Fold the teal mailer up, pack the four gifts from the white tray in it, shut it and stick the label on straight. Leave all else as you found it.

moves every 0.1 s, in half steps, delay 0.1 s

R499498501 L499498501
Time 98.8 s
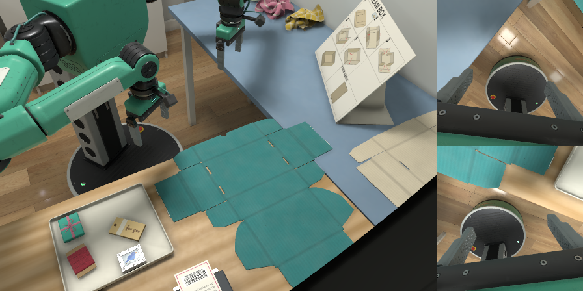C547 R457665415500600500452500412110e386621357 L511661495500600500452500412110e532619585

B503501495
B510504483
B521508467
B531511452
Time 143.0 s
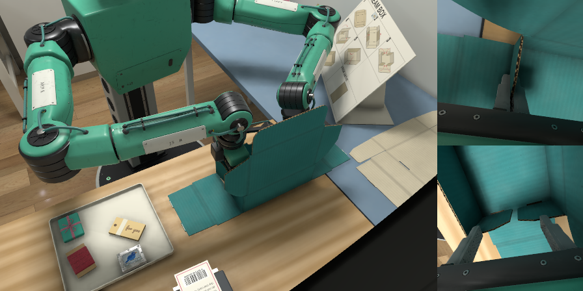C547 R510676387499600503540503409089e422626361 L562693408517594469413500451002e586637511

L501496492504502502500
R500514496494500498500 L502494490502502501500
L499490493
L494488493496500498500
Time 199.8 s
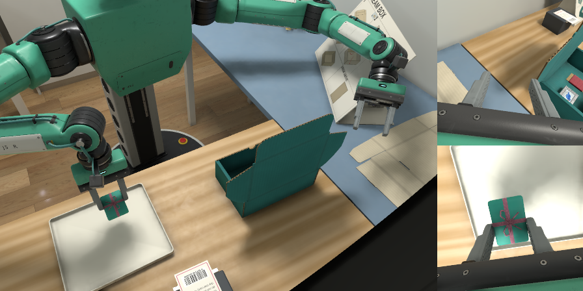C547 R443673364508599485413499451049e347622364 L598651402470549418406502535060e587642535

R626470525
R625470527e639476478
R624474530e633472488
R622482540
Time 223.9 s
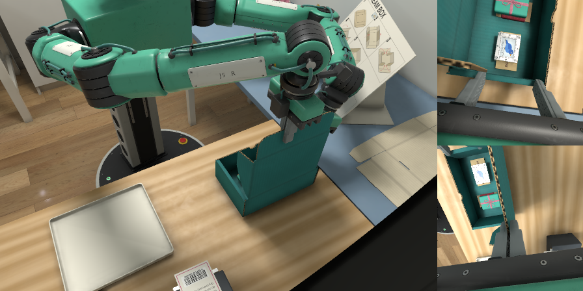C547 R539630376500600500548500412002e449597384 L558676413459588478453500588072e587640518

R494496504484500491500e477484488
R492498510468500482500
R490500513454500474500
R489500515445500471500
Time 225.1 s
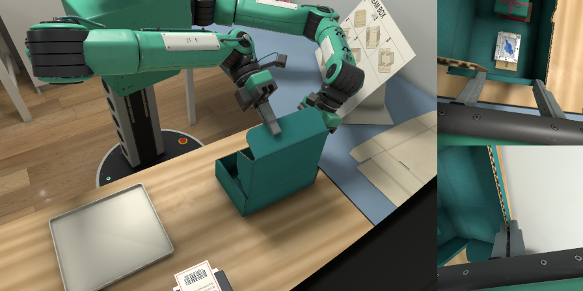C547 R535635383544546423522411460002e434582381 L558676413459588478453500588072e587640518

R498518504448502469500
R498520504453502474500e557520530
R498522504478502486500e535516519
R496526505506502502514
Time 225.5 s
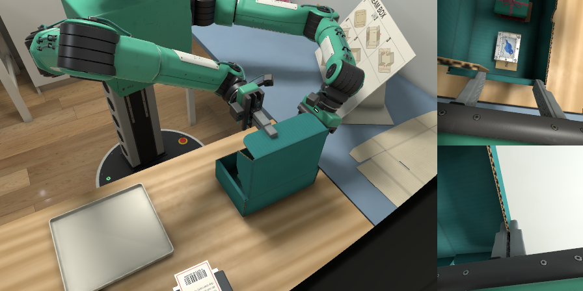C547 R534639384549505413503400496002e444584386 L558676413459588478453500588072e587640518

R493534512524502514500
R490536520534504518514
R485536531540502523500
R481538535544500525508
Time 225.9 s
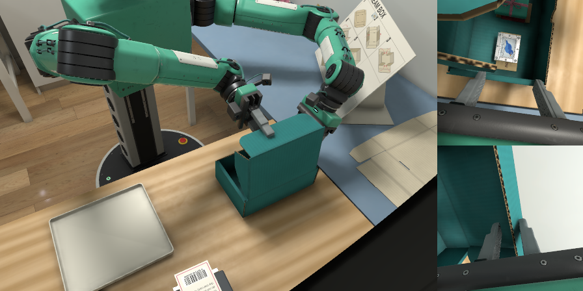C547 R532644387547523415511403479028e444586385 L558676413459588478453500588072e587640517

R479540541542500524500e484512480
R477542545542500524508e491514485
R477548545540500523500
R476550542540500523505
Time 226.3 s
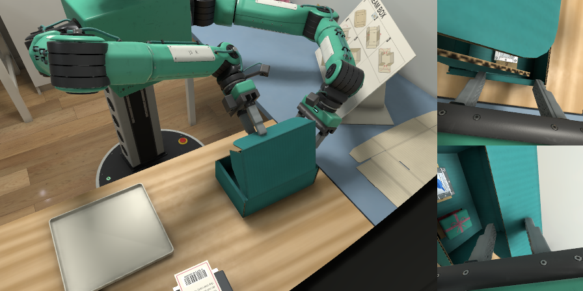C547 R527651396541553426526415453045e440588381 L558676413459588478453500588072e587640518

R477552540537500520500
R477550538532500518504
R482552533522500514500
R485552526515500511505
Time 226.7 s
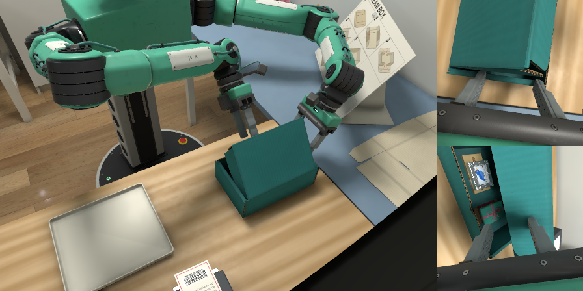C547 R523660405534573440535431436054e440593378 L558676413459588478453500588072e587640517

R490552520e512526496
R492550514e513522499
R494548508e512524498
R495544507e512526498
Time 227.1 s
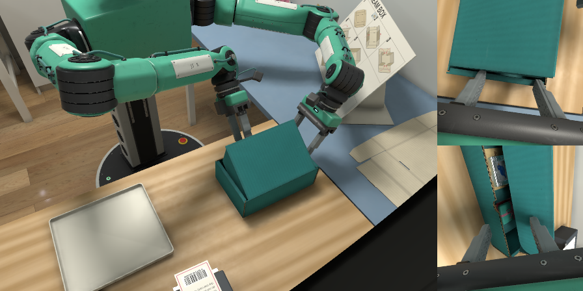C547 R520669409532576443536435434059e442598378 L558676413459588478452500588072e587640517

R498540504e510524498
R499538502e510524498
R499534502e508522497
R499528502e507518499
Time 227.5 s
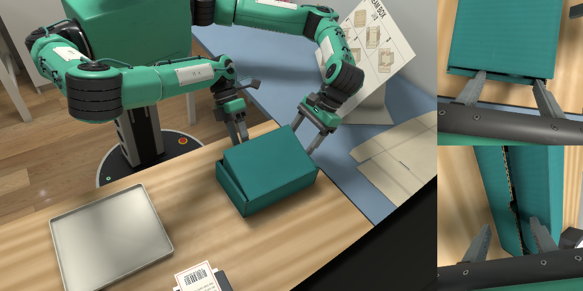C547 R519677411532576443537435433059e445602378 L558676413459588478452500588072e587640518

R500518500e504512500
hold
hold
hold
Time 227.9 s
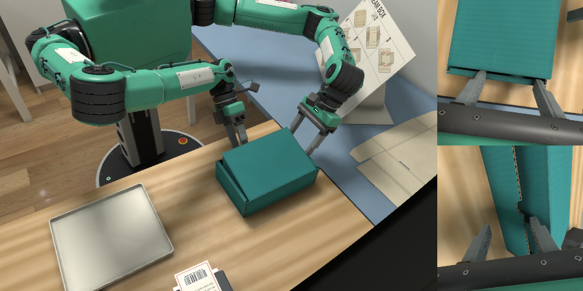C547 R519679411531576443537435433059e446604378 L558676414459588477452500588072e587640518

R493492512506500502500
R484478528508500506500
R483456530518500510500
R490440520522500514500
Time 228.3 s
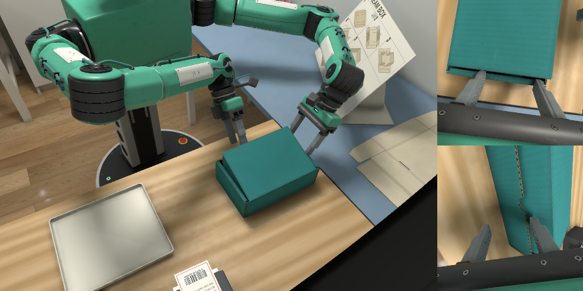C547 R517676415530579446538439431060e445603378 L558676414459588477452500588072e587640518

R499432497528500516500
R510440476530500517500
R520474458530500517500e471512477
R524510454530500517500e484530480 L498518504
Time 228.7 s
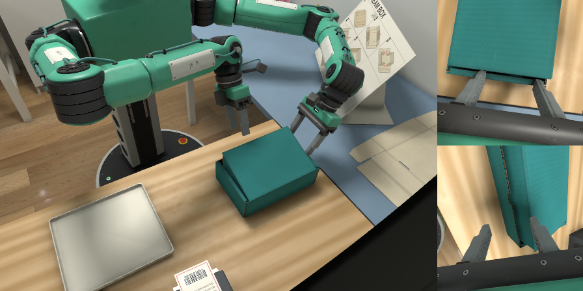C547 R518663413520591463544458420060e439600375 L558676414459588477452500588072e587640518

R517532470529500514500 L498506506503498497500
R503538493525500513500 L498492510502496496500
R496538505518500510500 L510474517501496498500
R493538506510500506500 L525458523
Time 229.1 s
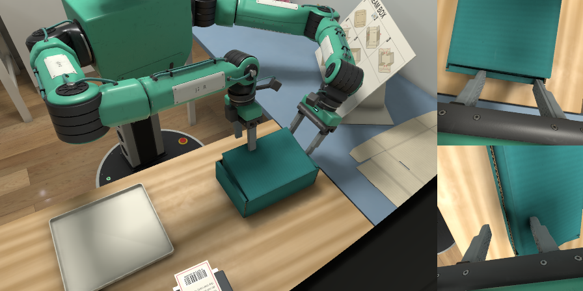C547 R521670408510598482547479414059e437607371 L559675415460589477451500587073e587640519

R493536506 L546452530
R495530502 L557456535e503480523
R497516501 L540470523e502484516
R497502501 L513488510
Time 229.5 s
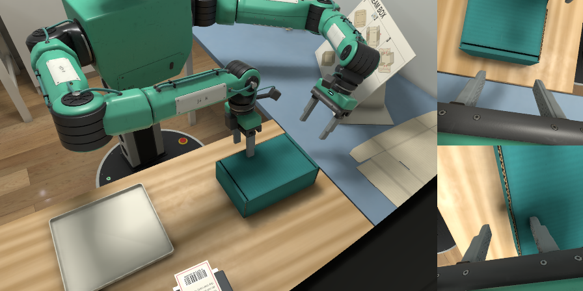C547 R520677409508599485548483414060e437612370 L569666421460589477450500587073e587636524

R496480505 L497498501
R493456506
R492428508
R492418510e494458508
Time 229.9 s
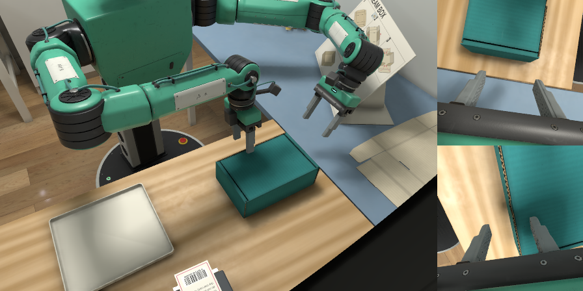C547 R520671410508599485547483414060e437611370 L570666421460589477450500587073e588635525

R495444507
hold
R498498499
hold
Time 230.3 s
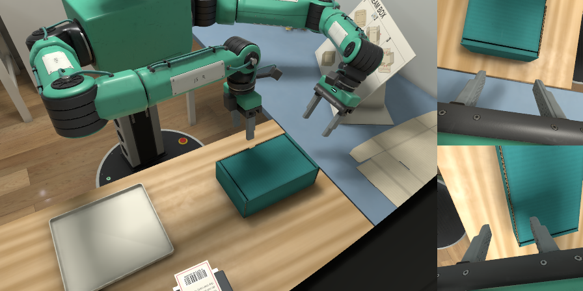C547 R519661411508599485548483414060e436604372 L570666421460589477450500587073e588635525

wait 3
R496498500 L497498501
hold
hold
R497498501
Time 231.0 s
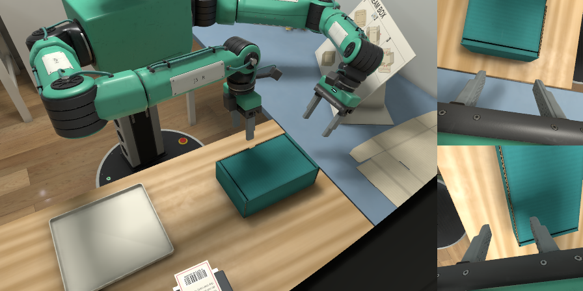C547 R519661411508599485548483414060e436604371 L570666421460589477450500587073e588635525

hold
B497498500
B486493500
B472485500
L489492506 B460478500
B454475500
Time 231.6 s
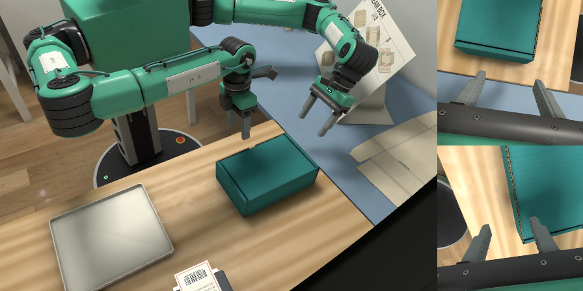C547 R514662413508599485548483414060e430604374 L565667423460589478450500587073e582635528

B453475500
B459478500
B470484500
B484492500
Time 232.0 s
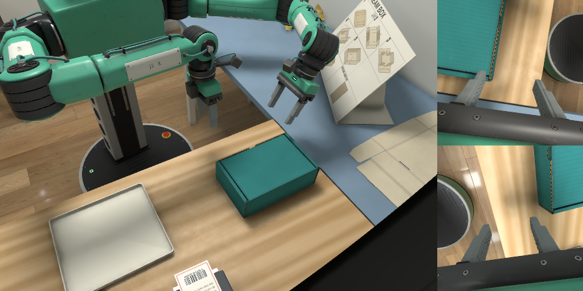C547 R493661423508598485548483414060e411604383 L544665433461589477450500587073e562636537

hold
hold
hold
hold
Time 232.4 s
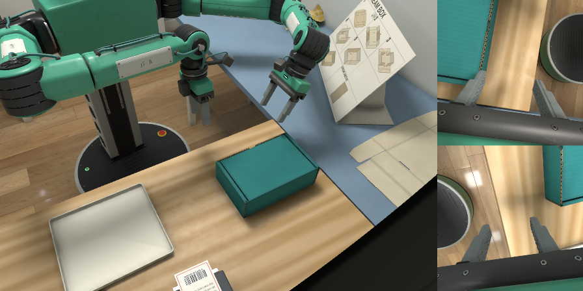C547 R490662424508599485548483414060e407605385 L541666435460589477450500587073e558636539

hold
hold
hold
hold
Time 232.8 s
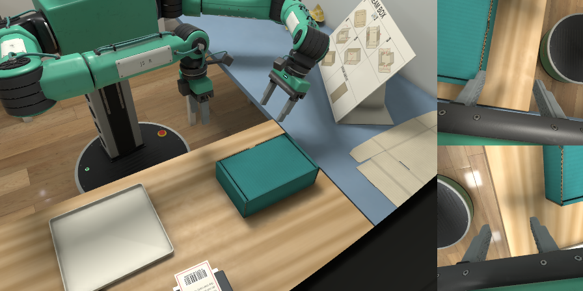C547 R490661425508598485548483414060e407604385 L540666435461589477450500587073e558635539

hold
R496484453486500492481 L518494488508476497497
R495472404470502483500 L541490476515452495500
R489470381461502479500 L550488469519440495500
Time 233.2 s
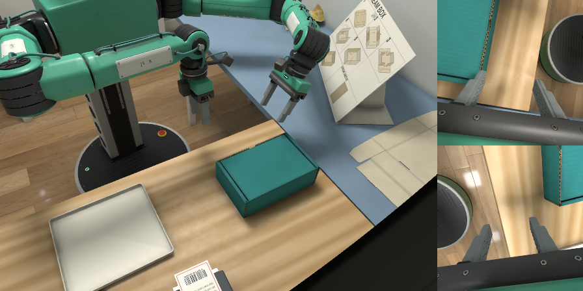C547 R490661422510598481547479414047e405604384 L542666434462590477445499584073e558635538

R486478379459502479500e446476484 L551490471520438493497
R484482368457502478500 L553490472520438493500
R481484353455502477500 L552490474519440495497
R479488354455502477500 L550490473519440495500e493472456
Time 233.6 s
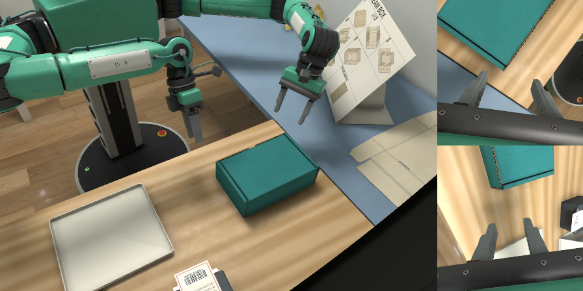C547 R488656395524586454540449424041e393599380 L553664428476594477415491551067e558631532

R477490363455502477500 L550490473520440493497
R476490360454502476500 L550488473520440493500
R478490356454502476500e447522482 L549490475520440493497
R484494361454502476500 L549488475518440493500
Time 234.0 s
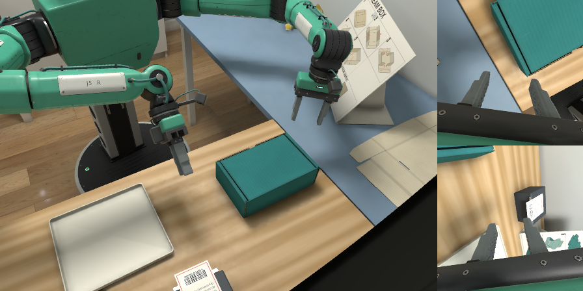C547 R484654365535562430528422445041e379601375 L564662422489598484401490509061e556625522

R493500378457502478500 L549488477518440493497
R509518400473500487500 L548488479519442495500
R520530417e518536494 L545490480519444495497
R517524453 L528494486512464496500
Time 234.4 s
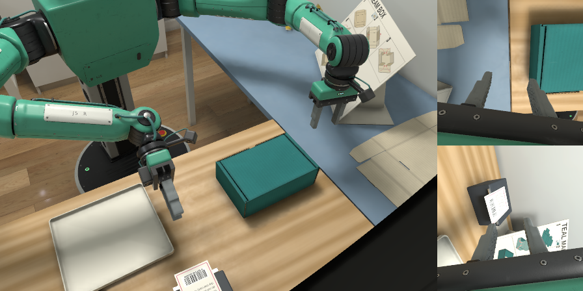C547 R483654339541535416515406468041e373608372 L575660417498600495407496465055e552621509

R506508485 L508496497503488497497
hold
L496496505499500497497
hold
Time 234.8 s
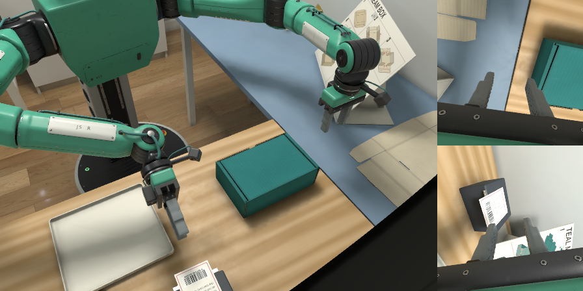C547 R486658333542534416515406469041e375610372 L579660415500600500413500450049e549619503

L498500499500500500497
hold
L497496501500502500497
hold
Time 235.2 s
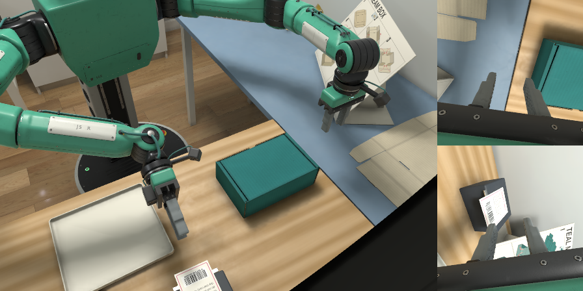C547 R486658332542534416515406469041e375611372 L579660415500600500414500450043e549619503

L497498501500500500497
hold
L499498502500500500497
R499498502
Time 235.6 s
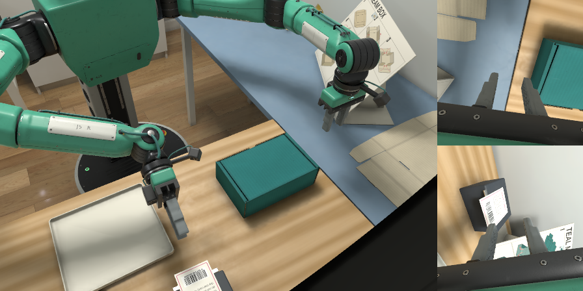C547 R486658333542534416515406469041e375611372 L579660415500600500413500450037e549619502

L497496503500500500497
R499498502 L497498503
R499498502
hold
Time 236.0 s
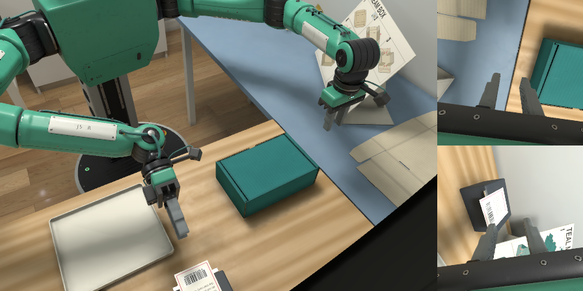C547 R486658333542534416515406469041e375611372 L579660415500600500413500450031e549619503

hold
R499528493e514514497 Le498494495
R502558484e521530496
R504568480500502500500
R505562478
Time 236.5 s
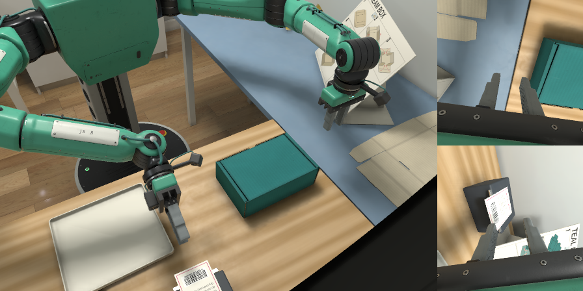C547 R486663331541534416515406469041e377613372 L579659415500600500413500450031e549618503

R506538474
R511520470
R514508467
R513504469
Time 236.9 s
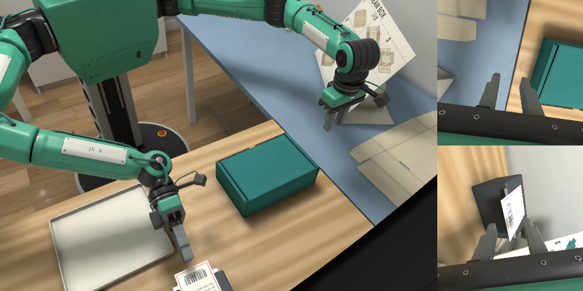C547 R488673325541534415515406469041e380619372 L579660415500600500413500450031e549618503

R508498482
Re512498503
hold
hold
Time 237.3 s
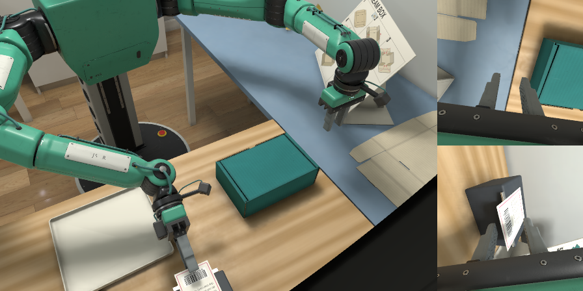C547 R491674321541535415515406469041e382620372 L579660415500600500413500450031e549618503

hold
R497498501500500500460
hold
hold
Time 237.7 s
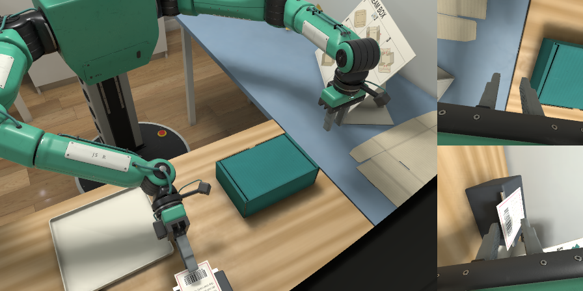C547 R490674321541535415515406469022e382620372 L579660415500600500413500450031e549618503

hold
hold
R497502501500500500500
hold
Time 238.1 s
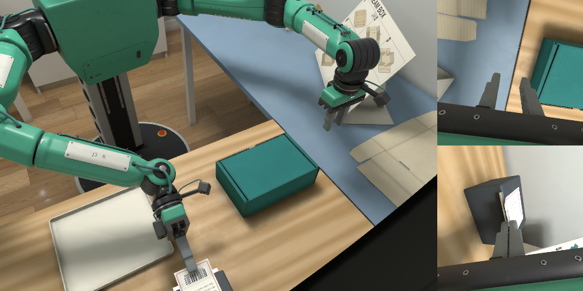C547 R491673321541534415515406469000e382620372 L579660415500600500413500450031e549618503

hold
R494474508
R490442518
R479414539e476450501
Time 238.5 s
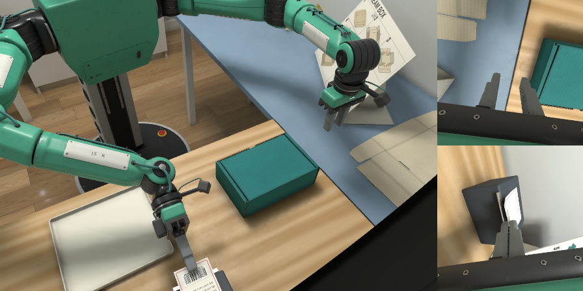C547 R490670321541534415515406469000e382619372 L579660415500600500413500450031e549618503

R472412556e475446503
R472432573e477456503
R480462585e490472504
R509480603498498499500e527484509
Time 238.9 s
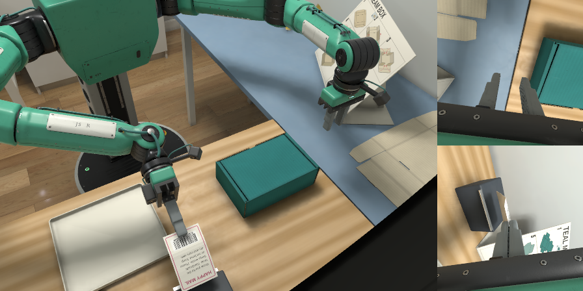C547 R485655334541534415515406469000e375609372 L579660415500600500413500450031e549618503

R541490619494498498500e566496514
R564496622493498497500e591504521
R570500616494498498500e599508527
R567500608495498496500e599508533
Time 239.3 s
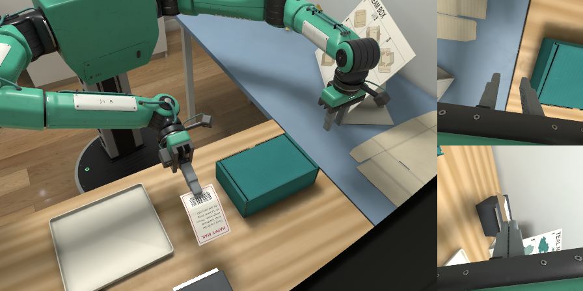C547 R494653357543530415514405473000e386606375 L579660415500600500413500450031e549618503

R567498610495498496500e600510540
R568498611493498495500e600512546
R570498612493496497500e599514553
R570500612494496498500e600514561
